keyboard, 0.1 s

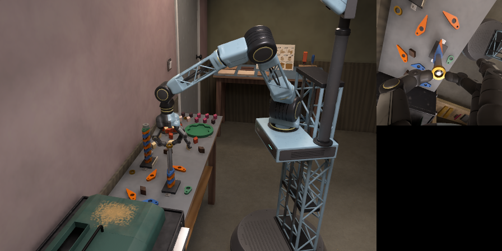R -110 761 1384, 2 100 0, 98 -2 20, 25, tips 0 -26 159, 30 95 176, 0 22 160, -30 95 176. Base. Camera 1017, -1 43 90, 100 2 0

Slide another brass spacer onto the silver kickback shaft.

> f6 w1 x15
